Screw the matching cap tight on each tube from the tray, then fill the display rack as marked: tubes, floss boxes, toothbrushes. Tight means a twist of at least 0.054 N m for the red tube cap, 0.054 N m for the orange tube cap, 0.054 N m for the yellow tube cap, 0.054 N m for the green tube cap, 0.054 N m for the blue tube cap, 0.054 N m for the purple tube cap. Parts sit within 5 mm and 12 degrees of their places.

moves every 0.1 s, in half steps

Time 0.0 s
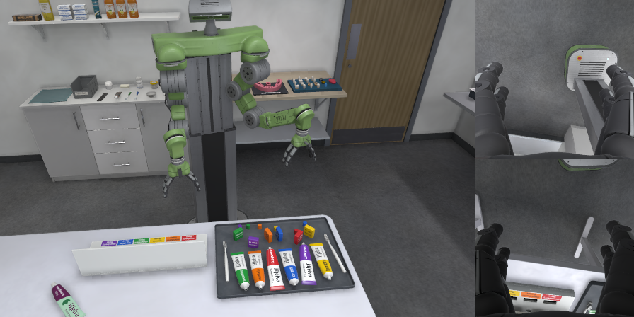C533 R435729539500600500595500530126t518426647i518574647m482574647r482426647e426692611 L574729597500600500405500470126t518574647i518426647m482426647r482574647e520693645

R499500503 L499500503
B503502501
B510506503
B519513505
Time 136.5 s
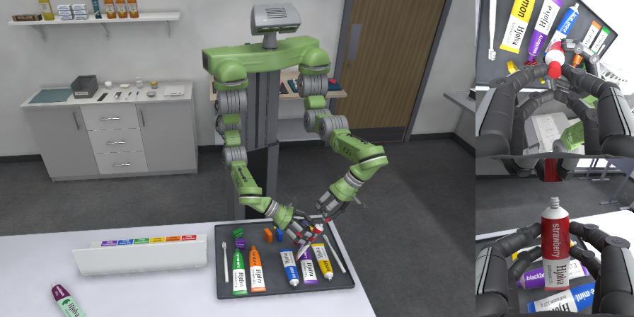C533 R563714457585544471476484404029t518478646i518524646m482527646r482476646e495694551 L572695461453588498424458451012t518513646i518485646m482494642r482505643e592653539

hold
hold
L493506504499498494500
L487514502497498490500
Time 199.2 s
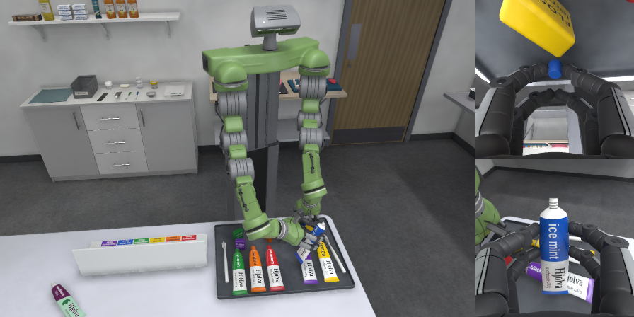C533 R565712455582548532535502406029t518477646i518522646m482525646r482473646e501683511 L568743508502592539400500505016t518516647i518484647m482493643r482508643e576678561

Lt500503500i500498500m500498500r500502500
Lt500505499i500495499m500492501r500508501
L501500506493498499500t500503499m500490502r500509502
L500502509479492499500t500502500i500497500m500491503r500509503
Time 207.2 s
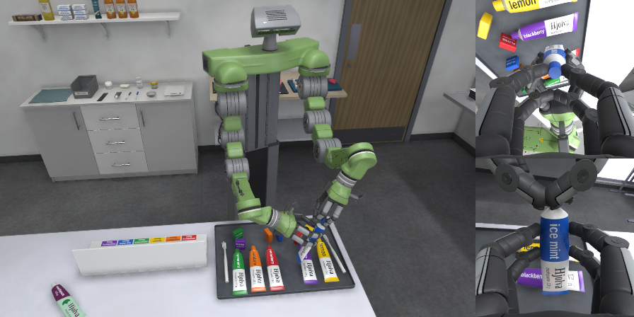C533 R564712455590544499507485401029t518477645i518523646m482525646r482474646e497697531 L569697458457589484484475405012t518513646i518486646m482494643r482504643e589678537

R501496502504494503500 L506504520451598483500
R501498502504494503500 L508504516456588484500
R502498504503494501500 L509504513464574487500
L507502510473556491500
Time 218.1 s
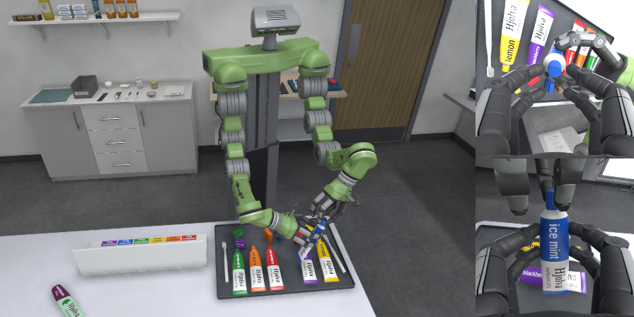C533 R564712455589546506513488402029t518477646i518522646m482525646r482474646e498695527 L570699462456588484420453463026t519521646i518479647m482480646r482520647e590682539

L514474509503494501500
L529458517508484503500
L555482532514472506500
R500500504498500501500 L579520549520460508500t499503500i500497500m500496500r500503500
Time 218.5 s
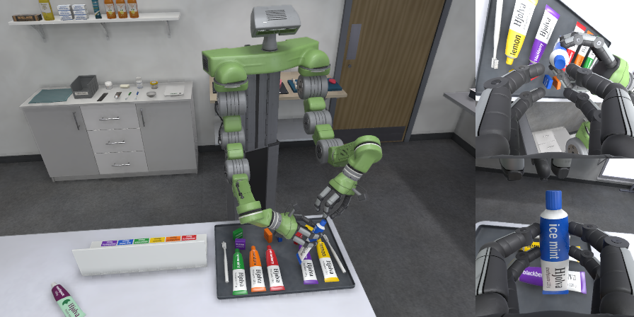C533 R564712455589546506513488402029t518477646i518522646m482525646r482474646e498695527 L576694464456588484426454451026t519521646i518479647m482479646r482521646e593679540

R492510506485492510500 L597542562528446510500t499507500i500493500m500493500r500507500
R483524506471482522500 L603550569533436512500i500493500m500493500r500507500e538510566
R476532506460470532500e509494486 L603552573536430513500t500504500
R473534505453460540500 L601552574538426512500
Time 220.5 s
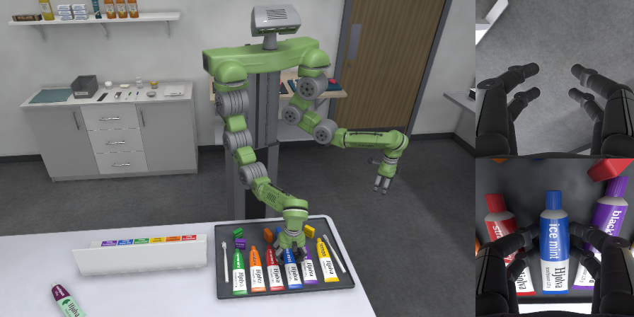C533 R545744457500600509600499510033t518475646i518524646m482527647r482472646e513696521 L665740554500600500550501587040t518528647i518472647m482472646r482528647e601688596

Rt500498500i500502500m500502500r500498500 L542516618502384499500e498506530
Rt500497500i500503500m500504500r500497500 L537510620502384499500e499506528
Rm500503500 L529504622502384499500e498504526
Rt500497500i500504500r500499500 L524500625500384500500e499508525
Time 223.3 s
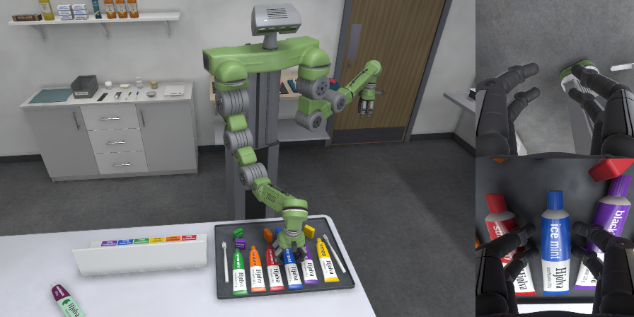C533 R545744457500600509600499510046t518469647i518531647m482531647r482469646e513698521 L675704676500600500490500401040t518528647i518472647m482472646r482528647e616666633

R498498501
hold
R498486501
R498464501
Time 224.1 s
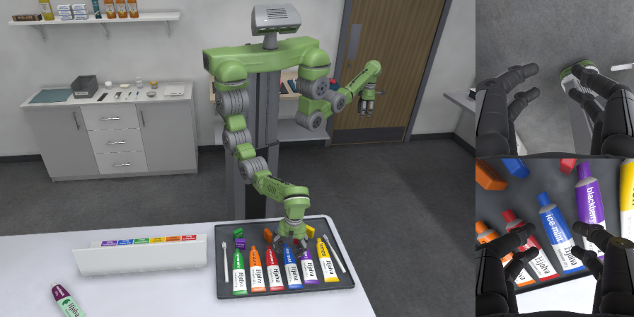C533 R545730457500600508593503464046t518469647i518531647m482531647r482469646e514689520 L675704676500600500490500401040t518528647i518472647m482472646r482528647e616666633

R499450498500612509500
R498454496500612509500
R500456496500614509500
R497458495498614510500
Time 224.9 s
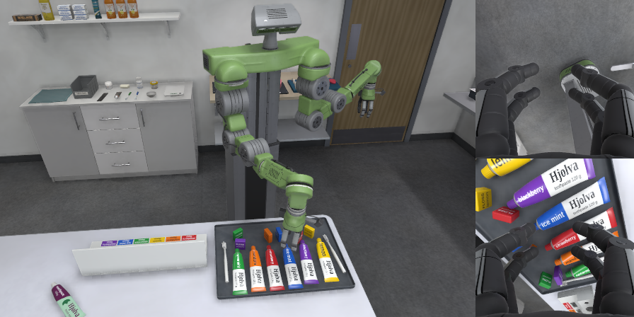C533 R545719454499600509453507412046t518469647i518531647m482531647r482469646e514667518 L675704676500600500490500401040t518528647i518472647m482472646r482528647e616666633

R496540497498614510500e499504503
R497546499497612508500e499524503 Le500498500
R496550500497604508500
R497552499499590507500
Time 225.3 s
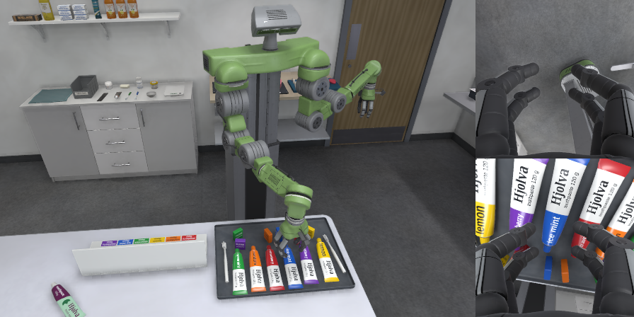C533 R545729454499600509404501472046t518469647i518531647m482531647r482469646e514670519 L675704676500600500490500401040t518528647i518472647m482472646r482528647e616666633

R497544499498562505500
R498522501498528501500
Re500512500
hold
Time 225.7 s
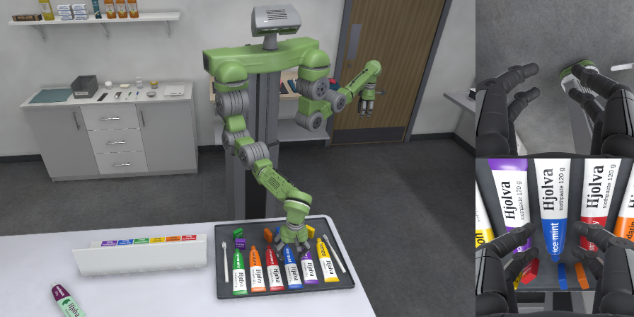C533 R545734454499600508400500491046t518469647i518531647m482531647r482469646e514671519 L675704676500600500490500401040t518528647i518472647m482472646r482528647e616666633

R498498501500500500500
hold
hold
R496522500
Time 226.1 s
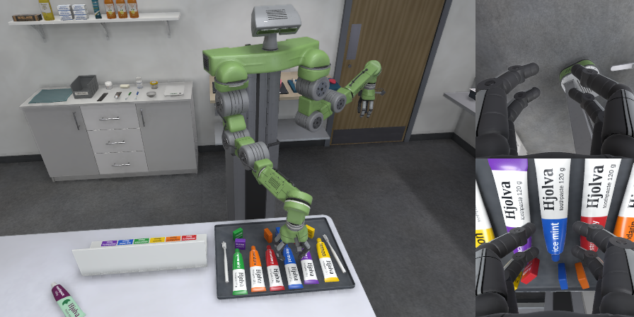C533 R545734454499600508400500492046t518469647i518531647m482531647r482469646e514672519 L675704676500600500490500401040t518528647i518472647m482472646r482528647e616666633

R496542500
R496544500
R497534499
R496524502
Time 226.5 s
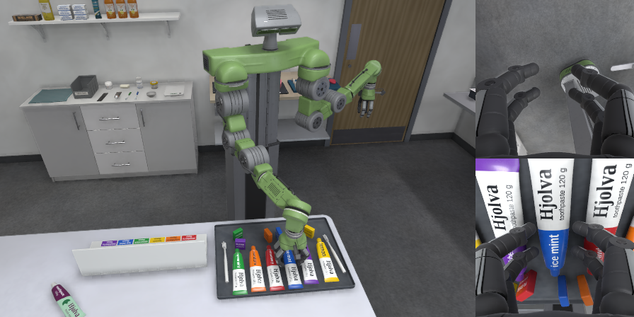C533 R545743453499600509400500491046t518469647i518531647m482531647r482469646e514675518 L675704676500600500490500401040t518528647i518472647m482472646r482528647e616666633

R496516502t500503500i500497500m500497500r500502501
R498510501t500505500i500494500m500495500r500504501
R498504501t500505500m500495500
Rt500505500i500495500m500495500r500505500e500510504
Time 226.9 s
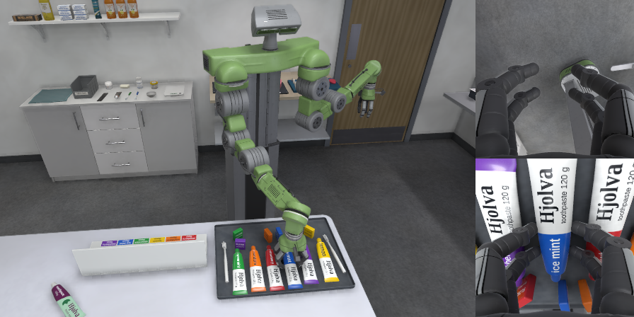C533 R545745454499600508400500491039t518472647i518527647m482526647r482472647e514677518 L675704676500600500490500401040t518528647i518472647m482472646r482528647e616666633

Rt500502499i500496499m500497499r500503499
Rt500507498i500489497m500491497r500510497
Rt500512496i500482494m500484495r500516495
R498496501t500514496i500480494m500483495r500517495
R498478501i500481494
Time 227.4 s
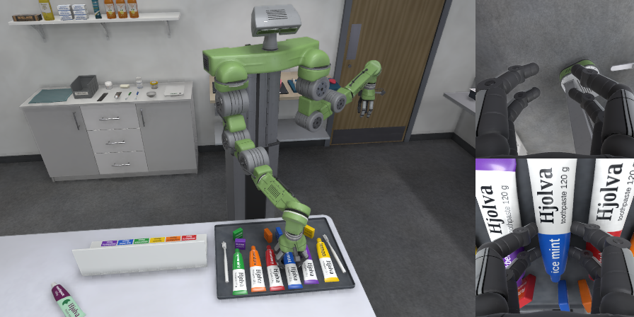C533 R545745454499600508400500491036t518473646i518526646m482524646r482475646e514677519 L675704676500600500490500401040t518528647i518472647m482472646r482528647e616666633

R494456501r500516495
R469436500
R442424501
R417418500500500500500e465474511
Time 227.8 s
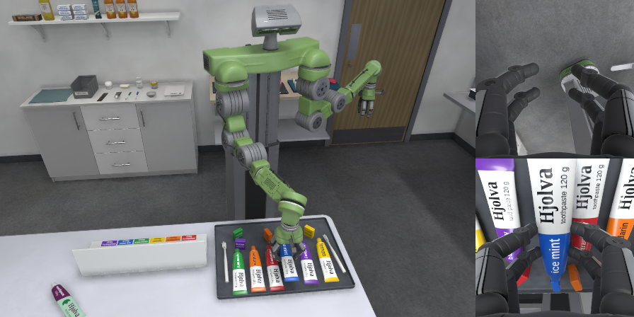C533 R539732453499600508400500491036t518474646i518526646m482524646r482475646e511672520 L675704676500600500490500401040t518528647i518472647m482472646r482528647e616666633

R401420499
R389426499
R385432499498500501500
R381438500489500501500
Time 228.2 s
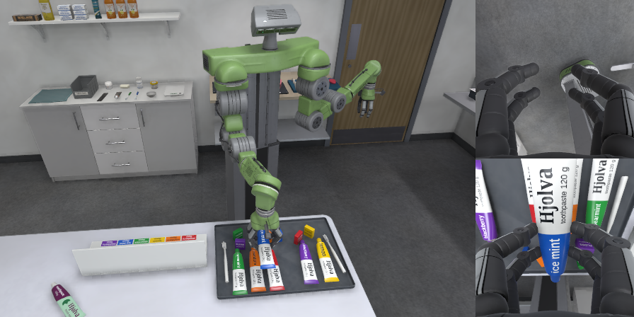C533 R517717453500600507400500491036t518474646i518526646m482524646r482475646e502666523 L675704676500600500490500401040t518528647i518472647m482472646r482528647e616666633

R378444504477500498500
R376450508465500498500
R372456509456500498500
R371466508449500497500
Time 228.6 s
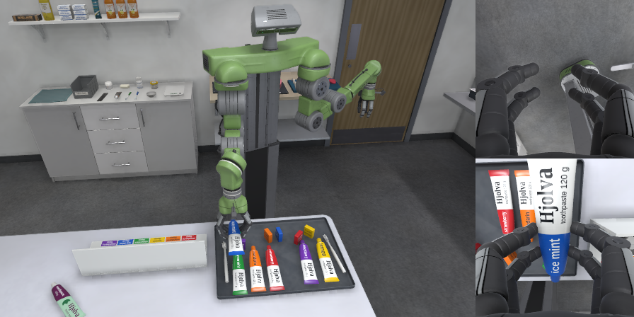C533 R492706453502598482400500491036t518474646i518526646m482524646r482475646e492674535 L675704676500600500490500401040t518528647i518472647m482472646r482528647e616666633

R371472508446500496500
R371478508442500496500
R376486508440500497500
R378492508440500497500
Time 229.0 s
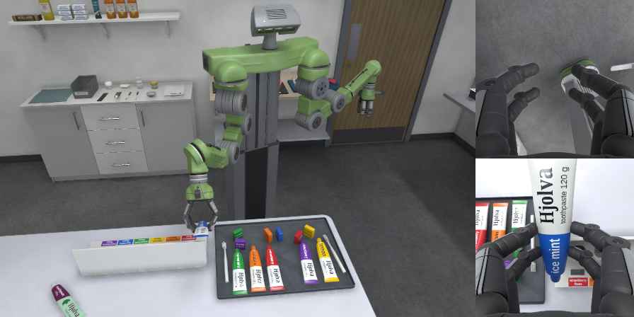C533 R465701454506582443400501491036t518474646i518526646m482524646r482475646e486688551 L675703676500600500490500401040t518528647i518472647m482472646r482528647e616666633

R378498507440500497500
R376506508439500495500
R373512507439500495500
R370520506439502495500
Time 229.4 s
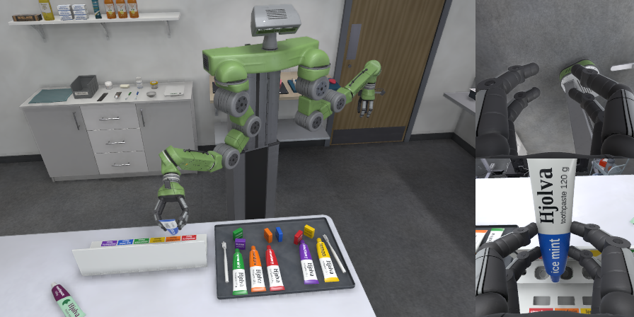C533 R439700455508550414400500490036t518474646i518526646m482524646r482475646e484698559 L675704676500600500490500401040t518528647i518472647m482472646r482528647e616666633

R370526506442502496500
R370534506448502495500
R372538505453502497500
R375544506462502497500
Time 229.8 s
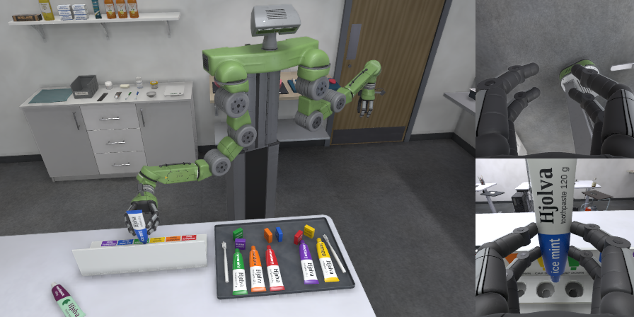C533 R411706457509513401400500491036t518474646i518526646m482524646r482475646e473705556 L675703676500600500490500401040t518528647i518472647m482472646r482528647e616666633

R383548504472502499500
R403548496486500498500
R430542486
R464524487
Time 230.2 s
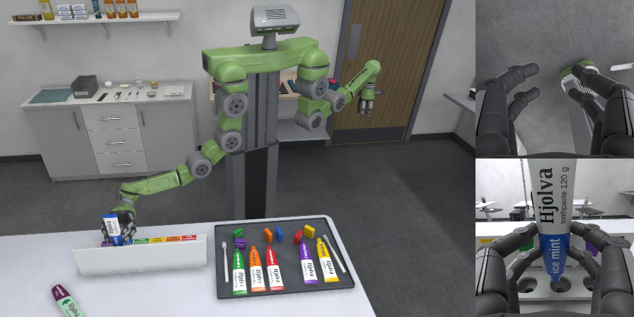C533 R390715457508499400400500492036t518474646i518526646m482524646r482475646e454702550 L674703676500600500490500401040t518528647i518472647m482472646r482528647e616666633

hold
hold
hold
hold
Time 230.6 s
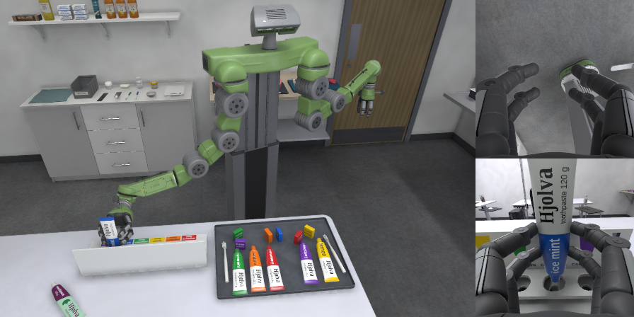C533 R389717456508500400400500492036t518474646i518526646m482524646r482475646e452701549 L674703676500600500490500401040t518528647i518472647m482472646r482528647e616666633

hold
R501502497
R502502495
hold
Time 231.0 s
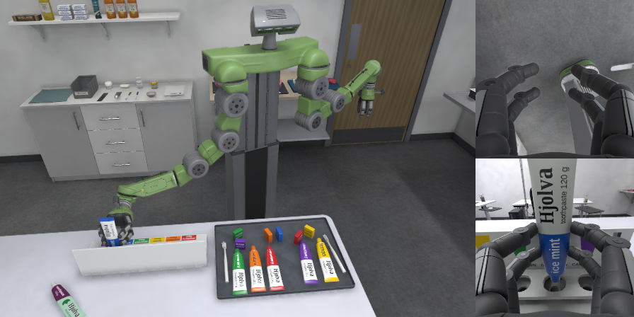C533 R389717455508500400400500492036t518474646i518526646m482524646r482475646e452701549 L674703676500600500490500401040t518528647i518472647m482472646r482528647e616666633

Re505512502
hold
R501500502
R501508502
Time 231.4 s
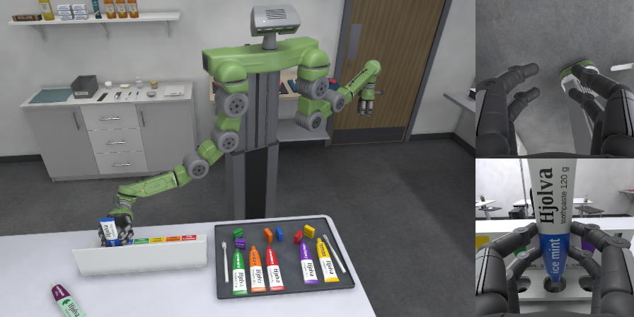C533 R389717455508500400400500492036t518474646i518526646m482524646r482475646e452702549 L674703676500600500490500401040t518528647i518472647m482472646r482528647e616666633

R501526502500496500500
R503540501499494498500
R501542502
R500536500500500500500
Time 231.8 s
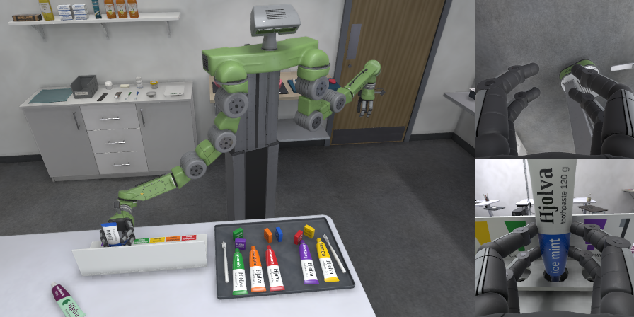C533 R389724456511499401401501489036t518474646i518526646m482524646r482475646e450701548 L674703676500600500490500401040t518528647i518472647m482472646r482528647e616666633

R500524500
R502518499
R500512500
R501508502
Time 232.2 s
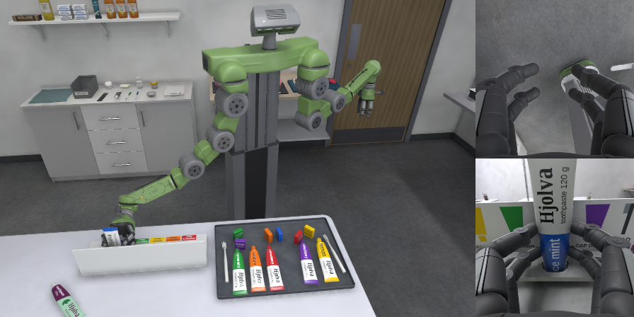C533 R389729455511499401401500489036t518474646i518526646m482524646r482475646e448701547 L674703676500600500490500401040t518528647i518472647m482472646r482528647e616666633

hold
hold
hold
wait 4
R500498500500498500500t500508498i500489497m500492498r500509498
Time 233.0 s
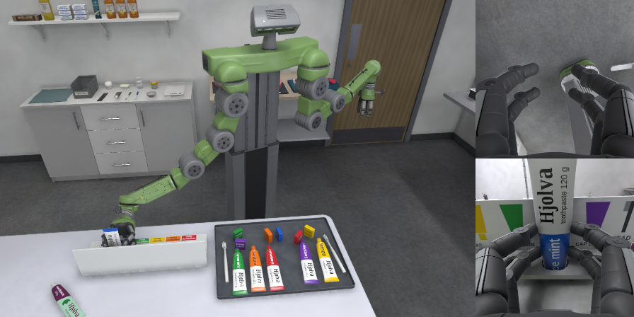C533 R389729456511500401401500489036t518474646i518526646m482524646r482475646e448701547 L674703676500600500490500401040t518528647i518472647m482472646r482528647e616666633

Rt500501500i500499500m500499500r500501500
Rt500499500i500501500m500501500r500499500
R501500502t500498500i500501500m500501500r500498500
Rt500498500i500502500m500502500r500498500
Rt500498500i500502500m500502500r500498500
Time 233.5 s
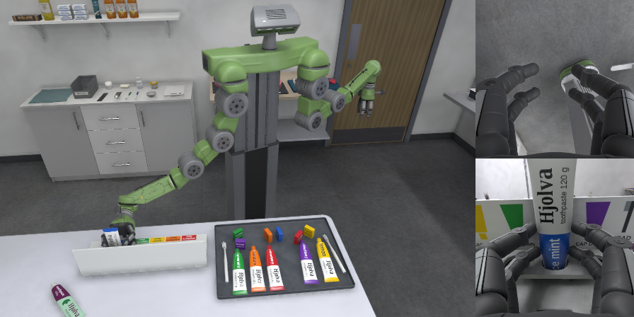C533 R389729456512500401401501488041t518471647i518528647m482526646r482473646e448701547 L674703676500600500490500401040t518528647i518472647m482472646r482528647e616666633

Rt500498500i500502500m500502500r500498500
Rt500499500i500502500m500503500r500497500
R500500500500502500500m500503500
Rm500503500
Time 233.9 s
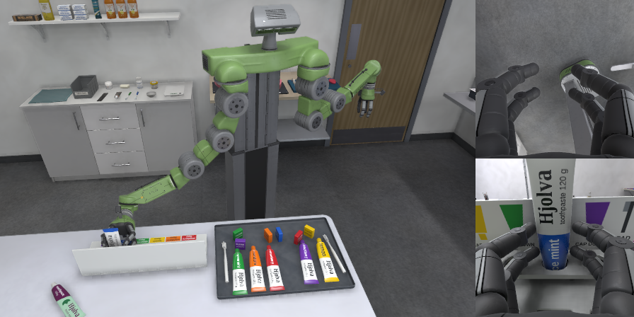C533 R389729456511500401401501489045t518469647i518530647m482529646r482470647e448701547 L674703676500600500490500401040t518528647i518472647m482472646r482528647e616666633

hold
hold
R499500528
R500498556503500501500
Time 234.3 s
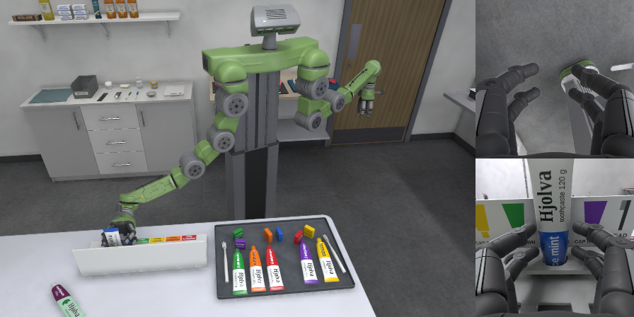C533 R389729460510500401401501490045t518469647i518530647m482531646r482470647e449702548 L674703676500600500490500401040t518528647i518472647m482472646r482528647e616666633

R527484565513500503500
R560466555524498503500
R593454533538498503500e607526537
R616444510547498505500
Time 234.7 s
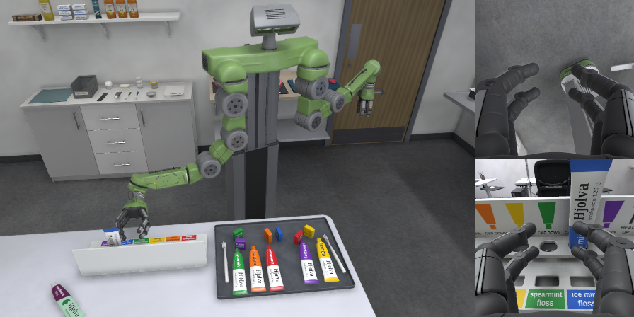C533 R403723469510522403401501489045t518469647i518530647m482531646r482470647e465707557 L674703676500600500490500401040t518528647i518472647m482472646r482528647e616666633

R624442492554500504500
R622446484558500504500
R617450478558498504500
R613454476561498505500
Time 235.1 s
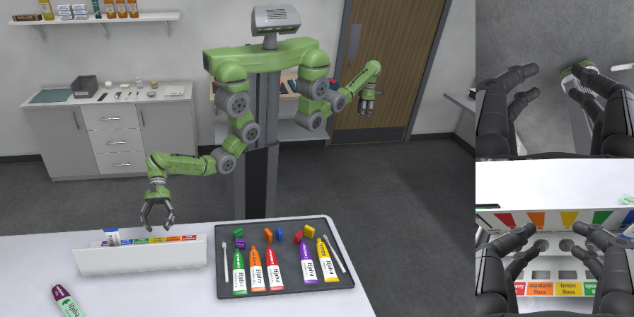C533 R429712467509560420400501490045t518469647i518530647m482531646r482470647e481704559 L675704676500600500490500401040t518528647i518472647m482472646r482528647e616666633

R612462472563500504500
R614466468563500504500
R619472464561500505500
R619482461561502505500
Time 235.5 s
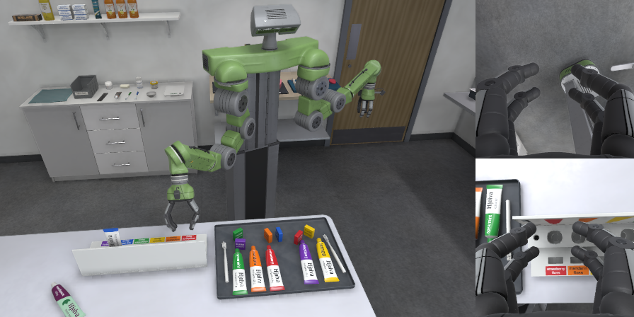C533 R453707461505589455400502492045t518469647i518530647m482531646r482470647e482692549 L674704676500600500490500401040t518528647i518472647m482472646r482528647e616666633

R622496458559502506500
R622510458556500505500e525426408 Le500502500
R619530459552500505500
R611552463546502506500
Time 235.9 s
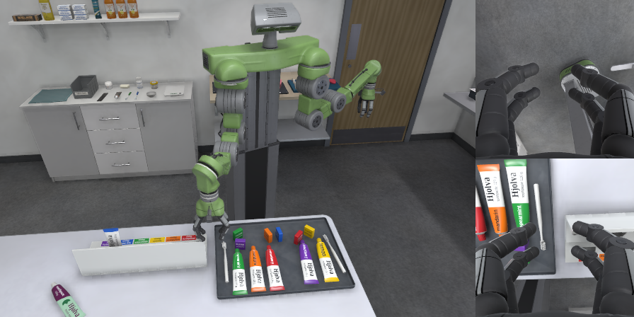C533 R479711453500600494400500494045t518469647i518530647m482531646r482470647e487676531 L675704676500600500490500401040t518528647i518472647m482472646r482528647e616666633

R600576471535502502500
R586588478522500500500
R567594486
R548586493
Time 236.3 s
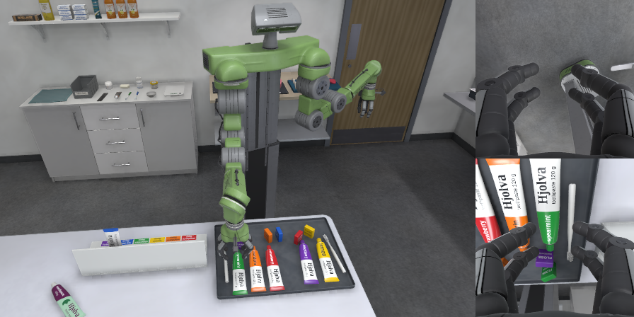C533 R497729448498600509400499494045t518469647i518530647m482531646r482470647e494676519 L675704676500600500490500401040t518528647i518472647m482472646r482528647e616666633

R522554500
R504520503
hold
R496502502500500500500
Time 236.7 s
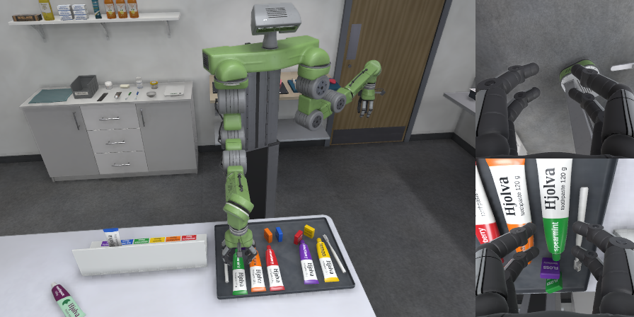C533 R499733448499600508400500494045t518469647i518530647m482531646r482470647e495680520 L675704676500600500490500401040t518528647i518472647m482472646r482528647e616666633

hold
hold
hold
hold
R496498502
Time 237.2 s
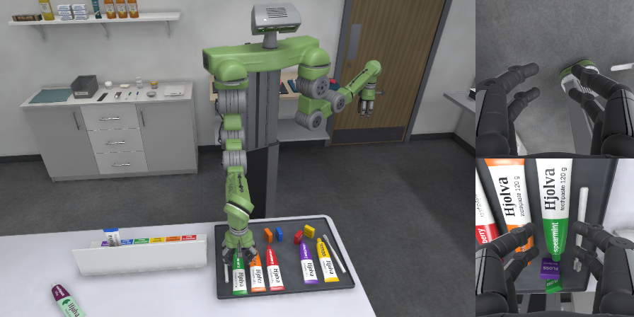C533 R499734448499600508400499494045t518469647i518530647m482531646r482470647e495680520 L675704676500600500490500401040t518528647i518472647m482472646r482528647e616666633

R495498503
hold
hold
hold
